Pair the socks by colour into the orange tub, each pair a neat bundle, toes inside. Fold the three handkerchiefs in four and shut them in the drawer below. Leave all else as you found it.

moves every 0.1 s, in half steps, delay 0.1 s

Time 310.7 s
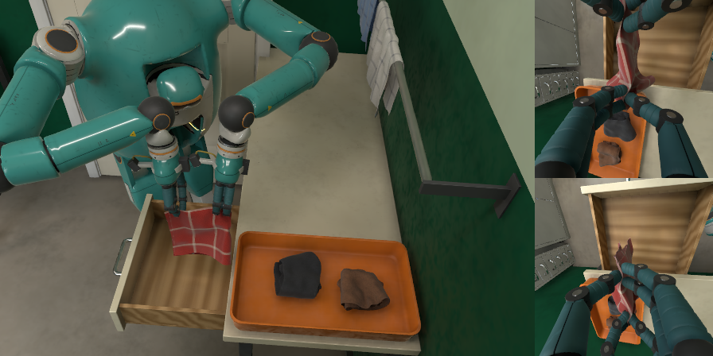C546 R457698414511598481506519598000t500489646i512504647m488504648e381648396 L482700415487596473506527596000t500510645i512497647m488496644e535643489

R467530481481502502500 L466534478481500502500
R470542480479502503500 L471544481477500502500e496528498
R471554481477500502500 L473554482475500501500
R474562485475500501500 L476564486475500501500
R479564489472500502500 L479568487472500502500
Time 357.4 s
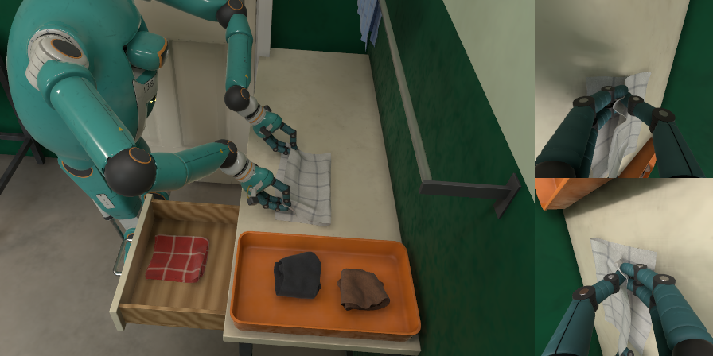C546 R523734453571570496430571503000t500496646i512503646m488502647e442657403 L529736509571571496570429496000t500503646i512498646m488496648e481667581

hold
hold
hold
hold
hold
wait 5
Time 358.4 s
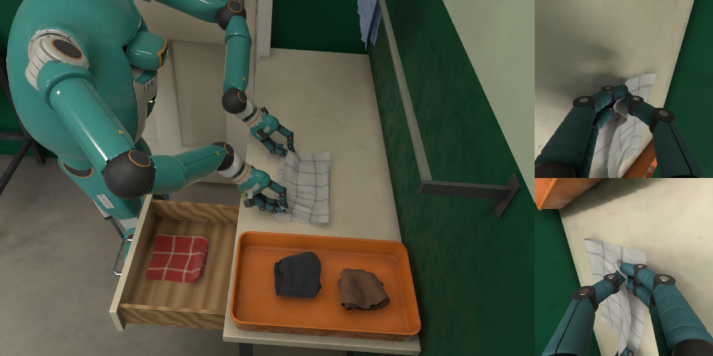C546 R522735453571570496430571503000t500496646i512503646m488502647e442658403 L528737509571571496570429496000t500503646i512498646m488497647e481667581

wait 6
R496504500 L500502500
R494506501 L500504500
L498504500
hold
R498500500
hold
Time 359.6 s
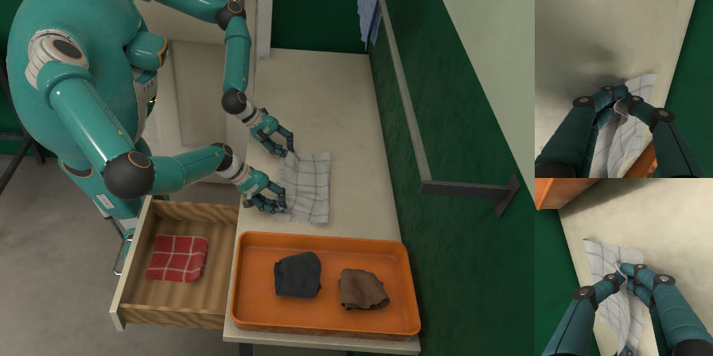C546 R522736453571570496430571503000t500496646i512503646m488502647e442659403 L528737509571571496570429496000t500503646i512498646m488497647e481668581

hold
Rt500521487i500486493m500484492 Lt500480488i500513493m500517491
Rt500508493i500498497m500496496 Lt500494494i500502497m500505495
Rt500490498i500512500m500512499 L500498500t500511499i500488500m500489499
Rt500483500i500518501m500516500 Lt500519500i500482501m500484499
Rt500482501i500518502m500519501 Lt500520501i500481502m500482500
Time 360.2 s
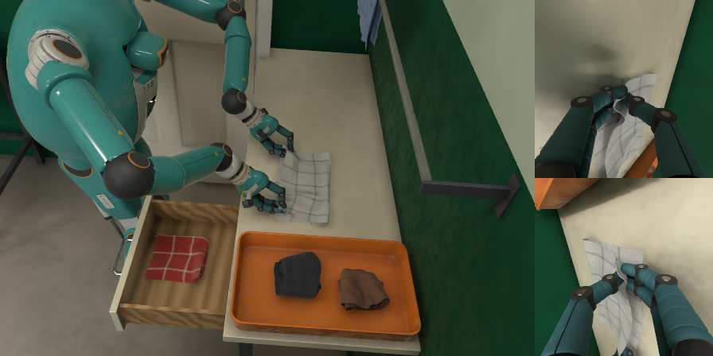C546 R521736453571571496430571503000t500491644i512509645m488507645e442659403 L528737509571571496570429496000t500508644i512492645m488492646e481668581

Rt500489501i500510501m500512501 Lt500511501i500489501m500489501
Rt500497500 Li500496500m500496500
R498504500502502502500i500505501 Lt500500501
Rm500505501 Lt500499500i500501500
R498502500500500500500i500506501 L500498500
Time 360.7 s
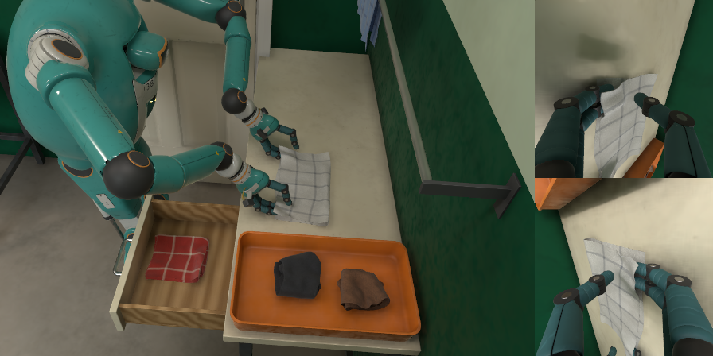C546 R522736453570571496429571505024t500478646i512519646m488519646e442658403 L528737509571571496571429496027t500523646i512479646m488479646e481668581

R498500500m500505501 L500496500
R496500500m500505501 L500494500
Ri500505501
R498500500 L500498500
L500498500
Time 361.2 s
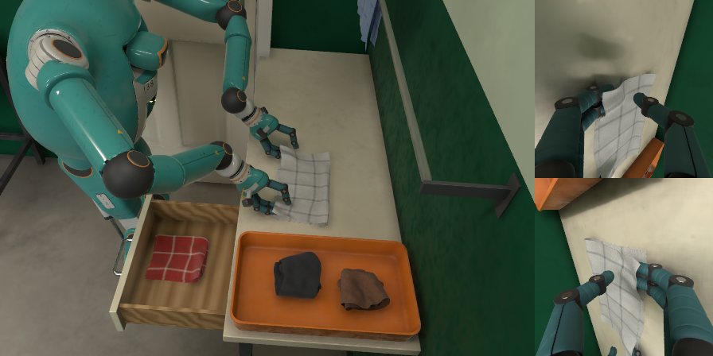C546 R521735453571571496429571504027t500478646i512522647m488522647e442658402 L527736509571571496571429496026t500522645i512479646m488479646e481667581

R500500500
L500498500
Ri500502501m500501501
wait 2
Ri500501500
R498500500 L498500500
R492500499i500501500m500501500 L492500501
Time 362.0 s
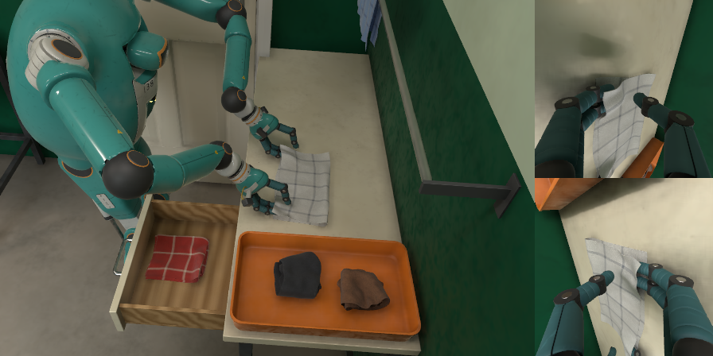C546 R521735453571571496429571504027t500478646i512522647m488522647e442658402 L527736509571571496570429496026t500522645i512479646m488479646e481667581

R486500499m500500499 L486500501
R480500502 L478500502
R476500502i500499500m500499500 L476500502
R476498500m500499500 L476500502
R476498500 L476500500
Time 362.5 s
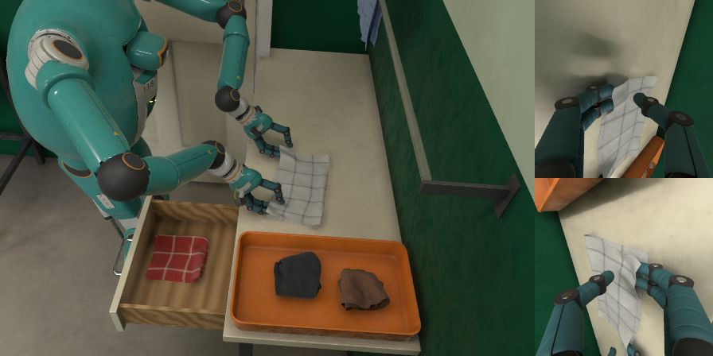C546 R515735453571571496429571504027t500478646i512522647m488522647e439658400 L522736510571571496571429496026t500522645i512479646m488479646e481668582

R476498502 L474498500
R476498502 L474498500
R474496502 L476498502
R476496502 L476496502
R480496502 L478496502
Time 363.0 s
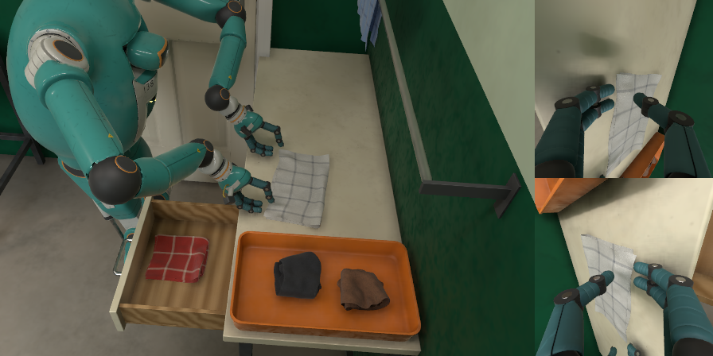C546 R508734454571571496429571504027t500478646i512522647m488521647e436657398 L514735510571571496570429496026t500522645i512479646m488479646e481668583

R484496501 L484498501
R488498499 L488498501
R492500501 L492498501
R496500500
hold
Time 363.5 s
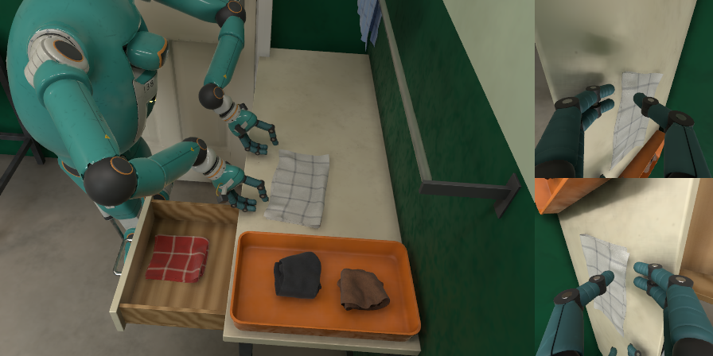C546 R506733454571571496429571504027t500478646i512522647m488521647e435657398 L512734510571571496570429496026t500522645i512479646m488479646e480669583

hold
R499482506502504504500t500497500i500503500m500503500 L500484504498494502500t500504500i500496500m500496500
R497462514505508508500t500495500i500504500m500505500 L501464508494486505500t500505500i500495500m500495500
R498442522507512511500i500504500m500504500 L501444514490478505500
R496434528510516517500 L502436522491474507500
R495440533512518519500 L502444524491472509500
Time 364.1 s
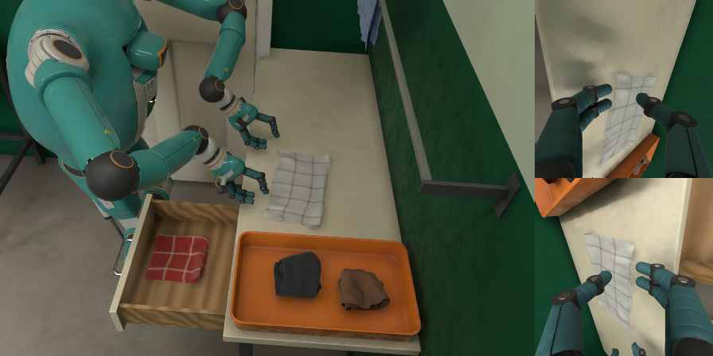C546 R505722458564577494425564515035t500473646i512526647m488526647e438650399 L512723513568573502573432511035t500527645i512475647m488475646e482665585

R493458537512518517500 L502458524489472509500
R493474537512518517500 L502468524489472509500
R493480537512520517500 L504474526489470507500
R493482539512520517500 L504476528489470507500
R492484541512518517500 L503478530489470509500e501492514
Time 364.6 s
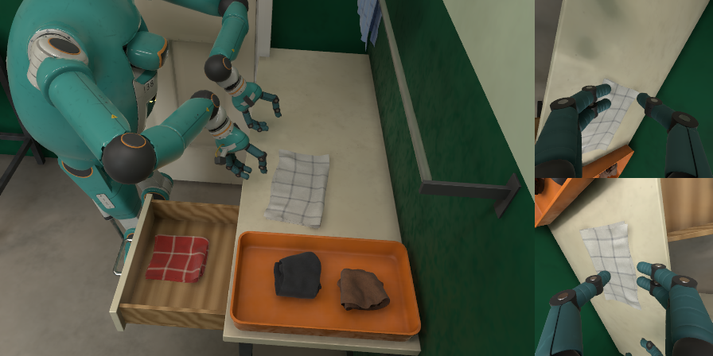C546 R503714468551586494420550534036t500473646i512526647m488526647e447647405 L512715520561579510572440535036t500527645i512474647m488474646e482663589

R494484543512518517500 L503480530489470509500
R492486543512518519500e533492531 L503480530489472507500
R492488543512518517500 L503484532489472509500e502488518
R492490543512518517500 L505484532489470509500e504472520
R492490545512518517500 L505484532489470507500e504468522
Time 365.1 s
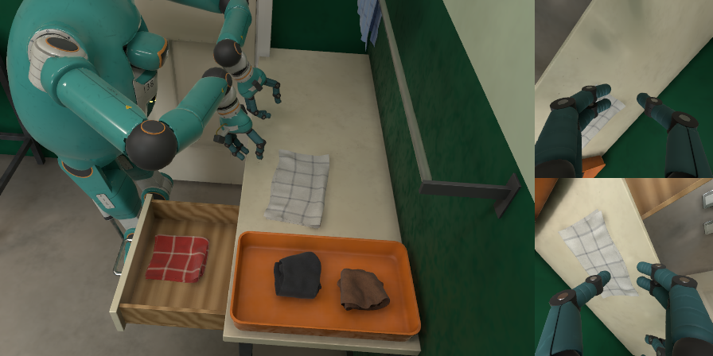C546 R500710481533594497421529554036t500473646i512526647m488526647e455646413 L513709530549585517561452563036t500527645i512474647m488474646e483659594

R492492547512518517500 L503488534489472509500e504470524
R490494549512518517500 L503490534489472509500e502470526
R490492549512518517500 L503490536489470509500e500470528
R490494551512518517500 L505490538489470509500e497482530
R490498551512518517500 L503494538489472509500
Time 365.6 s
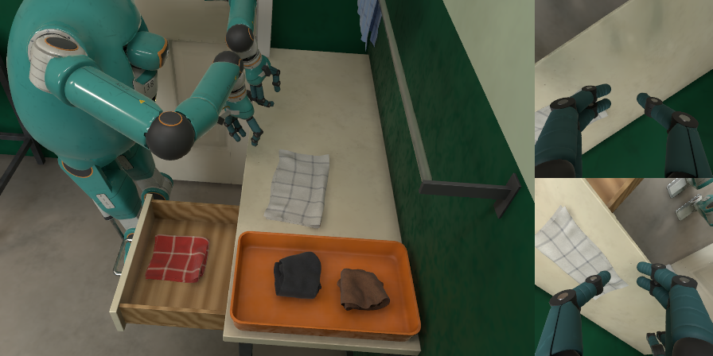C546 R496709495517598504429509570036t500473646i512526647m488526647e462648422 L514706539537591520543464583036t500527645i512474647m488474646e483652602

R492496547511516515500 L503496534491474507500
R492498541509514513500 L505496530492478505500
R493500531507510509500 L502498524494484505500
R496500522505508506500 L502500518496488504500
R497500512502504504500
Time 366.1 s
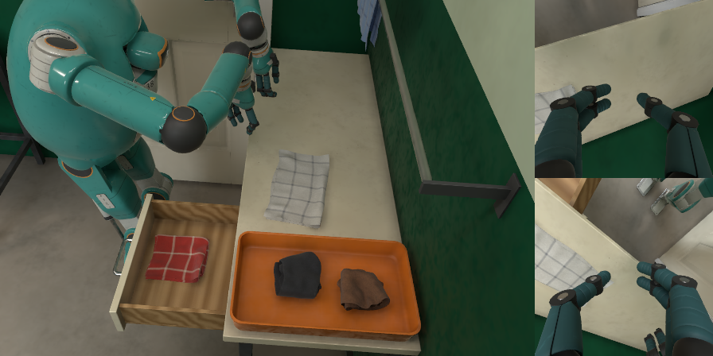C546 R494708505507599510437497578036t500473646i512526647m488526647e465651429 L514706546529594519529472591036t500527645i512474647m488474646e481653608

hold
L500500500500500500500
hold
B501500499
B502501494
B505502485
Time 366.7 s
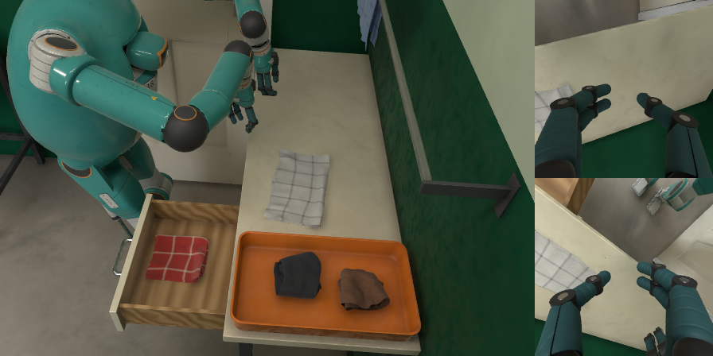C546 R494708505506599510438496579036t500473646i512526647m488526647e465651429 L514706547528594519528473592036t500527645i512474647m488474646e482653608

B509504473
L502500500 B512505462
B515506453
B518507445
B521508437
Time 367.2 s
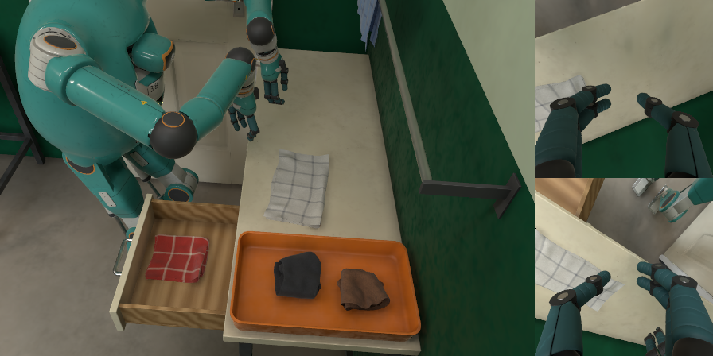C546 R497708492508599509451496587036t500473646i512526647m488526647e457651421 L524706529531594515542473586036t500527645i512474647m488474646e501653595

B523508431
B525509427
B525509424
B525509423
B525509424
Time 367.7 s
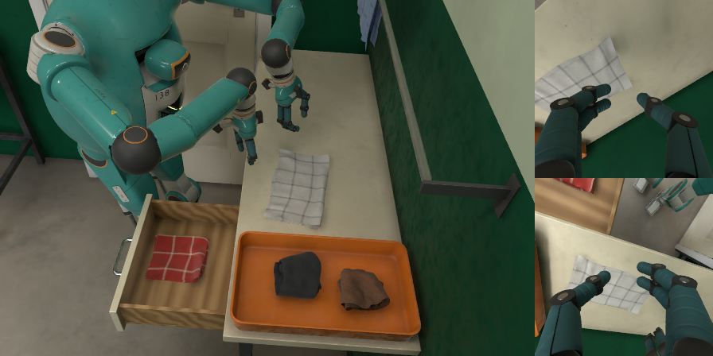C546 R498708469510599507475496597036t500473646i512526647m488526647e439651409 L533706499533594507563473573036t500527645i512474647m488474646e530653564

B524509427
B523508430
R500500500 B521508436
B519507443
B516506451
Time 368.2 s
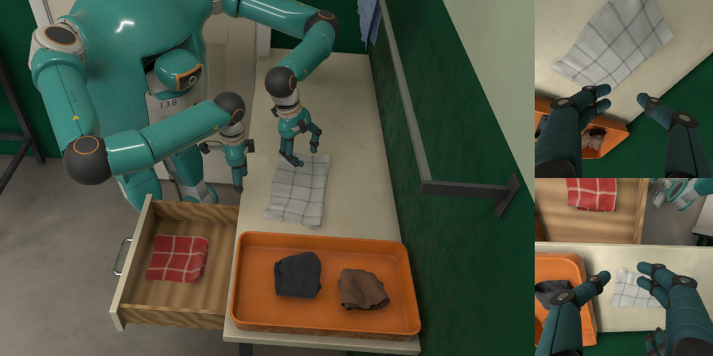C546 R492708444512599504504496600036t500473646i512526647m488526647e420651404 L534706462534594497581473552036t500527645i512474647m488474646e548653530

B513505460
B510504470
B506503481
B502501492
hold
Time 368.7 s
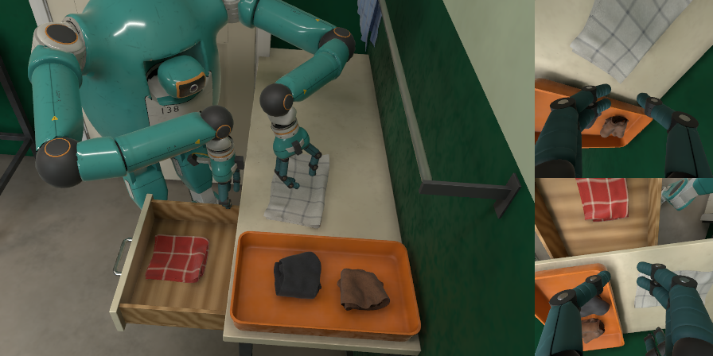C546 R488708435512599503514496599036t500473646i512526647m488526647e413651403 L532706449533594494586473544036t500527645i512474647m488474646e553653516

hold
hold
hold
E501502
E517516
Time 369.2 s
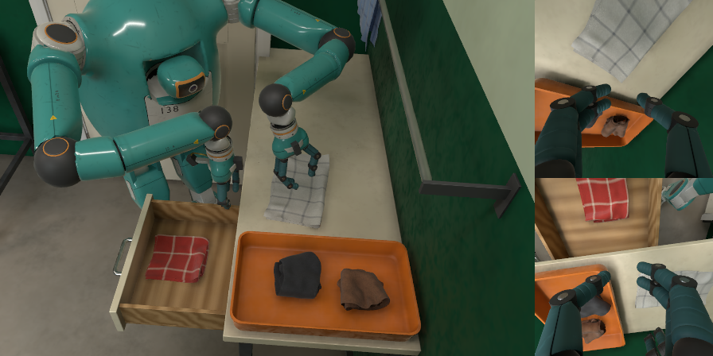C546 R488708436512599503514496599036t500473646i512526647m488526647e413651403 L531706450533594494586473544036t500527645i512474647m488474646e552653516

E544541
E573567
E587580
E579573
E552548
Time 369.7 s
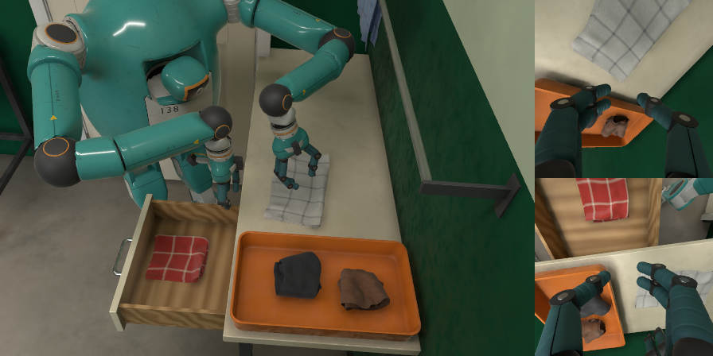C546 R488708436512599503514496599036t500473646i512526647m488526647e413651403 L531706450533594494586473544036t500527645i512474647m488474646e553653516

hold
hold
hold
hold
hold
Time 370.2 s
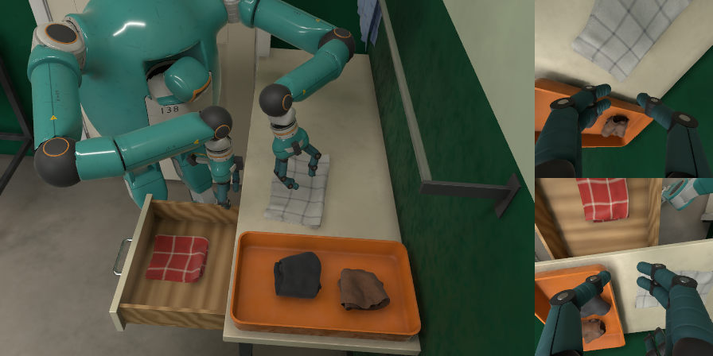C546 R488708436512599503514496599036t500473646i512526647m488526647e413651403 L531706450533594494586473544036t500527645i512474647m488474646e553653516

hold
R508500512 L505500506499494503500
R519500524 L510500515499486507500e511488517
R528500540 L517502525498480510500e517480525
R535502549 L521502530497474513500e519488533
R537504553500502500500 L523504533498472514500
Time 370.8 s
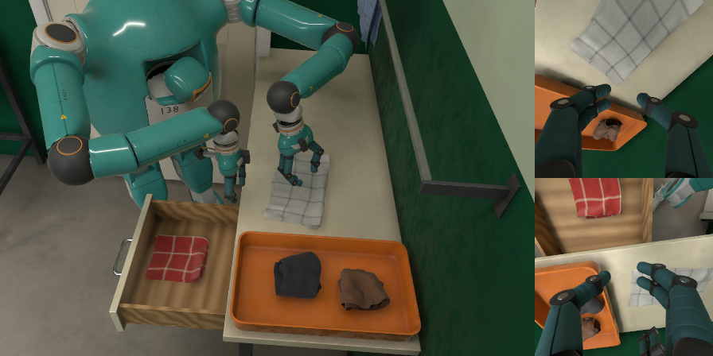C546 R494709445512599503514496599036t500473646i512526647m488526647e421652406 L535706456526596497579480559036t500527645i512474647m488474646e556650522

R538502550 L524504531498472514500
R537504549 L522506531499472516500
R537506549 L521508530499470516500
R536506547 L521508530498470514500
R535508545500502500500 L520510528498472514500
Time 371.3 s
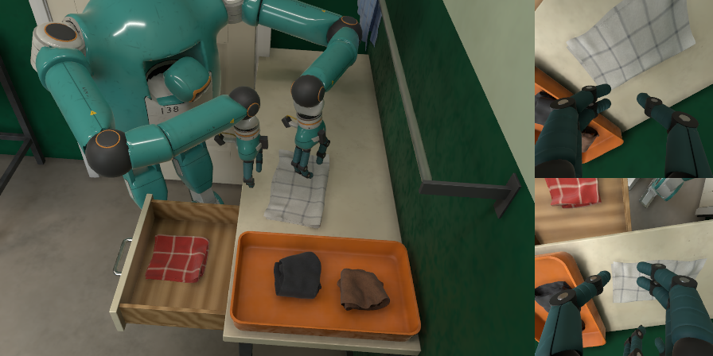C546 R505710459511599503515496599036t500473646i512526647m488526647e435654414 L541708464512599501561492579036t500527645i512474647m488474646e559652533

R535508545 L520512528498472514500
R535508545 L520514528498472514500
R535512543 L519516526498472514500
R533518544 L519522526498472514500
R532530542 L519534524498472514500
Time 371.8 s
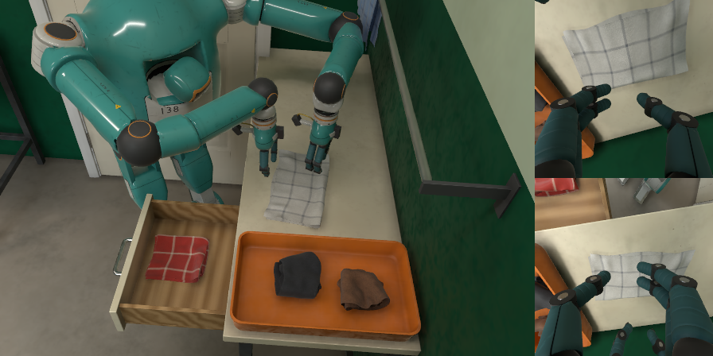C546 R513713470511599503515496599036t500473646i512526647m488526647e447656424 L546712471500600501541500591036t500527645i512474647m488474646e561655544

R533540540 L516548523498472514500
R530544534500502500500 L515554522499474512500
R523542529 L513552518498478510500
R518534522 L511540513499484507500
R512524514501500497500 L506528508498488505500
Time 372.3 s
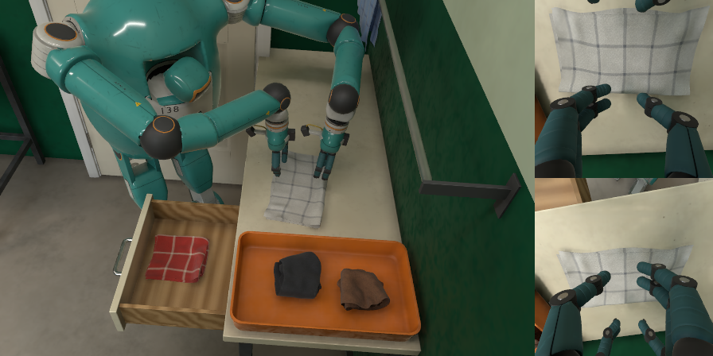C546 R521724479511599502516496599036t500473646i512526647m488526647e454661434 L549725476489599498519504598036t500527645i512474647m488474646e561661552

R505512506 L502514504499494503500
L501504502
hold
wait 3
L498500501
hold
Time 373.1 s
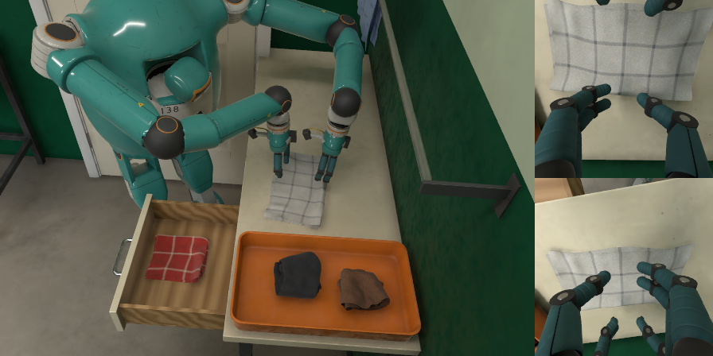C546 R522726479512599503516495599036t500473646i512526647m488526647e454662435 L549727477488599498516504599036t500527645i512474647m488474646e561662553

hold
hold
R502506499 L499506498
R505512497 L499512498
R505518497 L497520499
R505522497 L496524497
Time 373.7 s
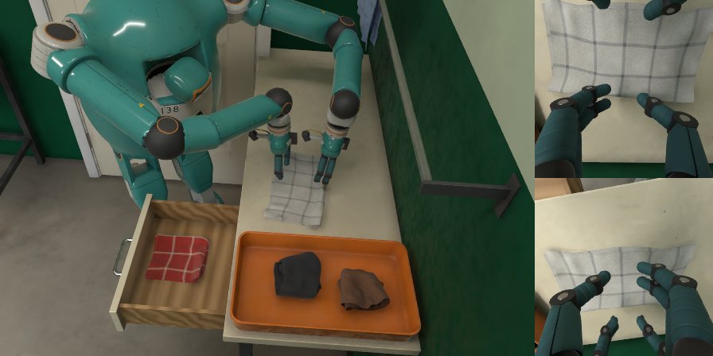C546 R522728479512599503516495599036t500473646i512526647m488526647e454664436 L549730477488599498516504599036t500527645i512474647m488474646e560663552

R505524497 L496526497
R505524497 L499524498
R504524498 L499524498
R502524499 L499526498
R502522499 L500524500
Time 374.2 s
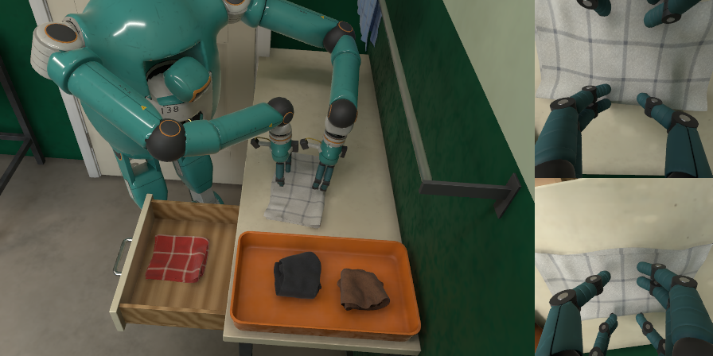C546 R524736478512599502516496599036t500473646i512526647m488526647e454667437 L548737476488599498517504599036t500527645i512474647m488474646e559667551

R501520502 L500520500
R499516503 L500514500
R500510500 L500510500
hold
hold
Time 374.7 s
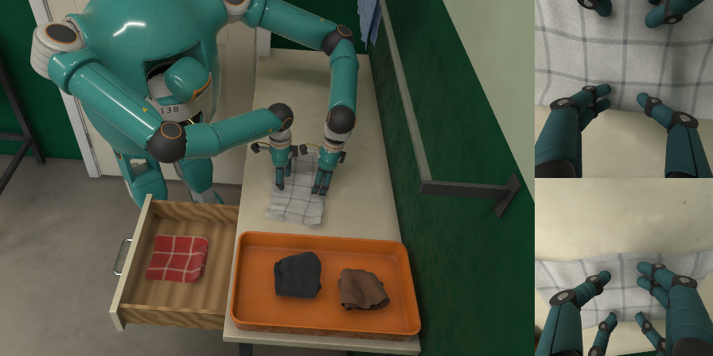C546 R524738478512599502516496599035t500473645i512526647m488526647e454669439 L548740476488599498517504599036t500527645i512474647m488474646e559669551

hold
R500504500 L500504500
R500506500
L500504500
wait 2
Rt500504501i500494500m500495500 Lt500496500i500505500m500504500
R500506500 L500506500
Rt500505500i500494500m500495500e500496500 Lt500496500i500505500m500504500
R500506500t500505500i500494500m500495500 Lt500496500i500505500m500504500
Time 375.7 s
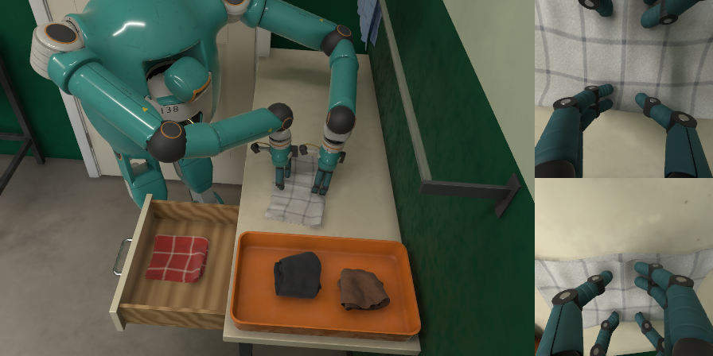C546 R524738478512599502516496599026t500477646i512520647m488521647e454668439 L548740476488599498517504599027t500523645i512479647m488478646e559669551

Rt500505500i500494500m500495500 Li500505500m500504500
Rt500505500i500494500m500495500 Lt500497501i500505500m500504501
Rt500505500i500494500m500495500 Lt500497501i500505500m500504501
Rt500505500i500494500m500495500 Lt500497501i500505500m500505500
Rt500505500i500494500m500495500 Lt500496500i500505500m500506500
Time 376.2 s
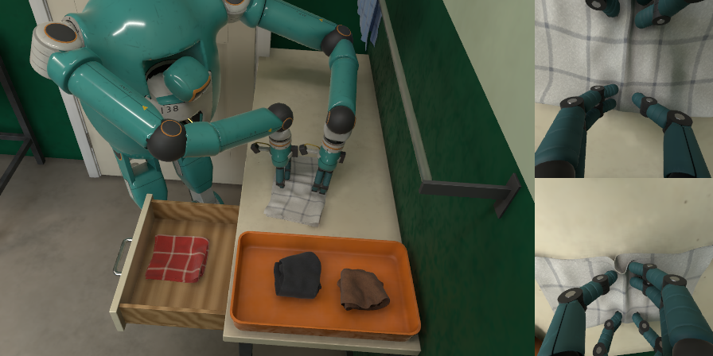C546 R524738478512599502516496599012t500485645i512513647m488513647e454668439 L548740476488599498517504599016t500519645i512487647m488484647e559669551

Rt500505500i500494500m500495500 Lt500495500i500505500m500506500
Rt500505500i500494500m500495500 Lt500495500i500505500m500505500
Rt500505500i500494500m500494500 Lt500495500i500505500m500506500
Rt500503500i500494500m500493500 Lt500495500i500505500m500506500
Rt500501499i500494499m500492499 Lt500499500i500506500m500506500
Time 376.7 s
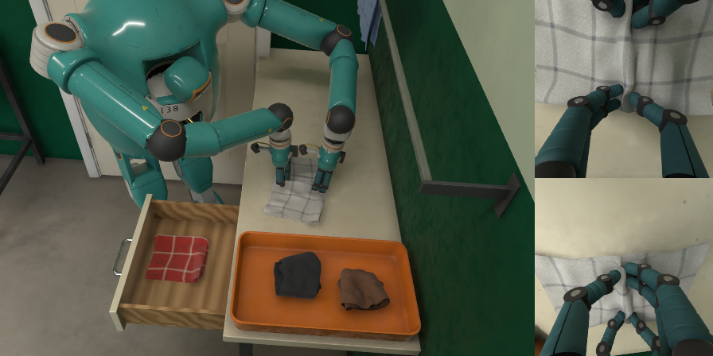C546 R524738478512599503516496599004t500487646i512507647m488510648e454668439 L548740476488599498517504599006t500515646i512492647m488490647e559669551

Ri500493499m500491498 Li500506499m500506499
Rt500506498i500496498m500493497 Lt500500499i500507499m500507499
Rt500515494i500491496m500488494
Rt500522490i500487493m500484491 Lt500494498i500505497m500503498
Rt500523488i500484492m500482491 Lt500485494i500510494m500509495
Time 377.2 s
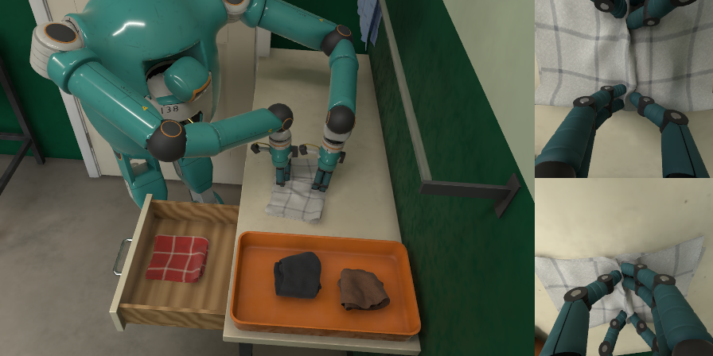C546 R524738478512599503516496599000t500489645i512504646m488505647e454668439 L548740476488599497517505599005t500517646i512496648m488494647e559669551

Rm500483491 Lt500477490i500516491m500514493
Lt500477489i500518491m500515493
hold
hold
hold
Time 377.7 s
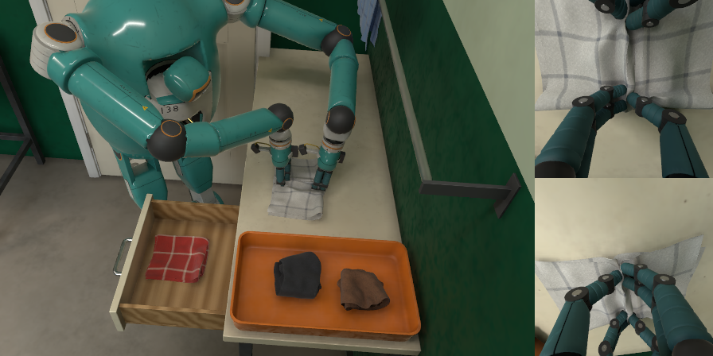C546 R524738478512599503516496599000t500490645i512503646m488505647e454668439 L548740476488599498517504599000t500513645i512496647m488499644e559669551

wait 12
R497502499 L503502501
R497496499 L503498501
R499490498 L503490501
R500484500i500484491 L503482501
R498480501 L503480501
R498480501 L500480500
